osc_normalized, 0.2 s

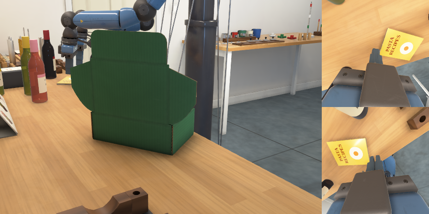R 419 -294 71, 13 1 -99, -50 -86 -7, 6. L 526 -112 71, 6 -11 -99, -51 -86 7, 0. Base. Camera 944 1340 371, -50 -81 -30, -85 53 0

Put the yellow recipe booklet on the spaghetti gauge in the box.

[0.000, 0.000, 0.000, 0.000, 0.000, 0.000, 0.99, 0.000, 0.000, 0.000, 0.000, 0.000, 0.000, 0.98, 0.000, 0.000, 0.000]
